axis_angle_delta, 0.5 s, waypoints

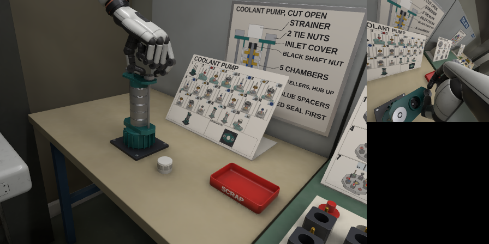R 532 -130 253, 2 -1 -100, 53 -85 2, 11, tips 20 43 155, 25 87 157, 9 64 91, -14 61 81, -31 59 73. Base. Camera 46 -711 457, 68 61 -41, 69 -72 7

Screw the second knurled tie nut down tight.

position: -0.2 0.0 0.1; rotation: 0.09 0.10 -0.99 2.7; gripper: 1.3; thumb: 0.0 -0.2 0.0; index: 0.0 0.1 0.0; middle: 0.0 0.0 0.1; ring: 0.0 0.0 0.0; little: 0.0 -0.1 0.0
base: 0.0 0.0 0.0
